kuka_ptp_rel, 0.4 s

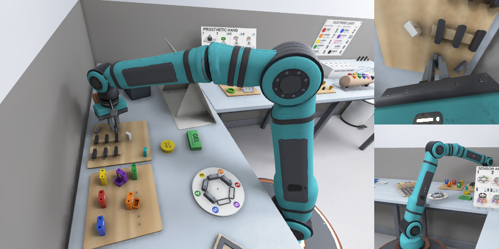R joints 46 19 91 0 69 31, 597 -555 808, 0 0 -100, 97 23 0, 11. Camera 639 74 1353, -40 -65 -65, -89 44 10

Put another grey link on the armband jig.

PTP_REL {A1 -1.31, A2 -6.49, A3 4.89, A4 -0.04, A5 1.66, A6 -6.66}
GRIP(0.0)
